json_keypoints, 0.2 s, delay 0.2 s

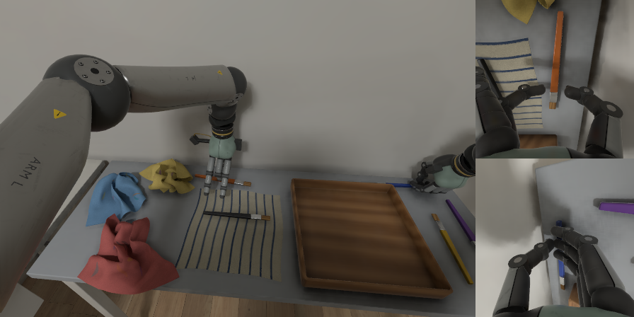R 683 -518 26, 48 0 -88, -88 -3 -48, 0, tips 0 -9 145, 23 3 146, 0 5 146, -23 3 146. L 657 95 39, -3 1 -100, 99 -14 -3, 27, tips 0 24 129, 23 -103 129, 0 -21 131, -23 -101 130. Base. Camera 139 6 551, 75 7 -65, 9 -100 0
{"right": {"points": [625.6, -518.2, 131.2, 691.8, -517.8, 30.6, 674.2, -518.3, 21.0], "thumb": [0.0, -8.7, 144.7], "index": [23.0, 2.8, 146.0], "middle": [0.0, 4.9, 146.0], "ring": [-23.0, 3.3, 146.0]}, "left": {"points": [660.2, 93.7, 159.1, 680.2, 91.9, 38.4, 633.2, 98.4, 39.8], "thumb": [0.0, 23.8, 129.4], "index": [23.0, -102.6, 129.1], "middle": [0.0, -21.4, 130.8], "ring": [-23.0, -101.3, 130.4]}, "base": [0.0, 0.0, 0.000]}

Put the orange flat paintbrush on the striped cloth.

{"right": {"points": [621.9, -541.5, 130.6, 681.8, -541.3, 26.2, 663.7, -541.4, 17.7], "thumb": [0.0, -6.4, 143.6], "index": [23.0, 3.0, 146.2], "middle": [0.0, 6.5, 146.4], "ring": [-23.0, 3.2, 146.1]}, "left": {"points": [660.5, 93.5, 158.9, 680.6, 91.7, 38.3, 633.4, 98.2, 39.7], "thumb": [0.0, 23.9, 128.9], "index": [23.0, -102.5, 128.8], "middle": [0.0, -21.9, 130.8], "ring": [-23.0, -103.3, 129.2]}, "base": [-0.2, 0.0, 0.000]}
